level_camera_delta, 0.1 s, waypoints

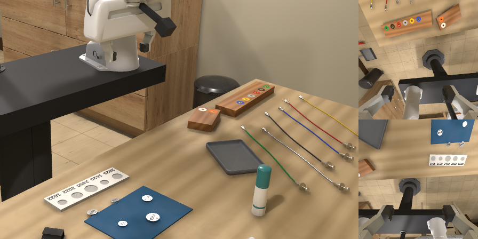R -79 318 1017, 0 100 0, -65 0 -76, 80. L 112 267 1422, 0 100 0, -73 0 -68, 80. Camera 560, 3 41 91, 100 -7 0

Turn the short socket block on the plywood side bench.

L496549425500537500500
